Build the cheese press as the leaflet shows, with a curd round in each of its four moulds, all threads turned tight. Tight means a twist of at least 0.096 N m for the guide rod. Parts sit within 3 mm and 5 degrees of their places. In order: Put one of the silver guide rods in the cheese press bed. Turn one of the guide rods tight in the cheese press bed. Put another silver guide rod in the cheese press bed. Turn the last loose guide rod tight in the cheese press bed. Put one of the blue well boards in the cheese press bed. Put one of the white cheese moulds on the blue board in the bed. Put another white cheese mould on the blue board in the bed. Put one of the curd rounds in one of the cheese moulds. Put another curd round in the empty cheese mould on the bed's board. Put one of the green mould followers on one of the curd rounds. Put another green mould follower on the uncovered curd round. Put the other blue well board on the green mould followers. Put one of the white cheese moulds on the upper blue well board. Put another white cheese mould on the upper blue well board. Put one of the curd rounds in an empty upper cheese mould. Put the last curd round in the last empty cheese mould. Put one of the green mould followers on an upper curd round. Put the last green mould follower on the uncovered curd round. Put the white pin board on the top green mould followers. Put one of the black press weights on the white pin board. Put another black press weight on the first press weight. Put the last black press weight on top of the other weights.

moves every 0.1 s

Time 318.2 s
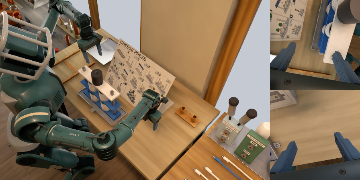C551 R521771411500600500570500429075e477711351 L449737493516597483428500430075e396698557

L489522549504500504500e469525515
L489524548504500504500e469525512
L489525547504500503500e469525509
L489526547504500503500e469522506
L488526547504500504500
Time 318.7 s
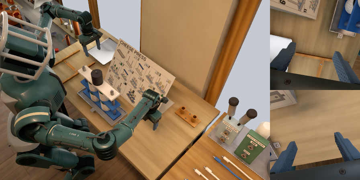C551 R521771411500600500570500429075e477711351 L443750519509599490428500431075e378712564

L488526547504499503500
L488526547504499503500
L488526547504500504500
L489526546504500504500
L489525544504500503500
